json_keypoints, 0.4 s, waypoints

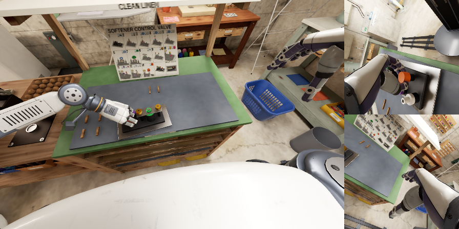R 289 -345 1195, 0 0 -100, 100 0 0, 96, tips 15 -12 123, 21 106 124, 4 106 125, -13 107 122, -28 104 102. L 418 134 925, 29 -19 -94, 56 83 1, 24, tips 15 -27 124, 23 -66 125, 6 -66 124, -10 -40 64, -22 -39 58. Base. Head -11 57. Camera 118 -13 1389, 54 -10 -84, -19 -98 0
{"right": {"points": [289.1, -345.3, 1315.2, 231.2, -345.3, 1195.2, 347.2, -345.3, 1195.2], "thumb": [15.0, -12.0, 123.1], "index": [21.1, 105.6, 124.2], "middle": [4.0, 106.3, 125.3], "ring": [-12.5, 106.7, 121.6], "little": [-28.1, 104.4, 102.2]}, "left": {"points": [383.2, 156.3, 1038.0, 430.0, 152.6, 925.4, 405.2, 115.7, 925.1], "thumb": [15.4, -26.9, 123.8], "index": [23.5, -66.3, 124.8], "middle": [6.0, -66.3, 124.3], "ring": [-9.8, -40.2, 63.7], "little": [-21.6, -39.3, 57.7]}, "base": [0.0, 0.0, 0.000], "head": [-0.192, 0.994]}

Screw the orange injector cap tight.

{"right": {"points": [289.4, -345.8, 1314.9, 231.4, -345.7, 1194.9, 347.4, -345.7, 1194.9]}, "left": {"points": [415.8, 174.7, 1038.1, 432.2, 134.4, 925.3, 402.7, 133.0, 925.4], "thumb": [18.0, -55.6, 113.1], "index": [21.4, -51.4, 120.8], "middle": [6.0, -52.8, 119.2], "ring": [-9.6, -40.2, 59.4], "little": [-20.2, -39.8, 54.9]}, "base": [-0.1, -0.1, 0.000], "head": [-0.190, 0.994]}
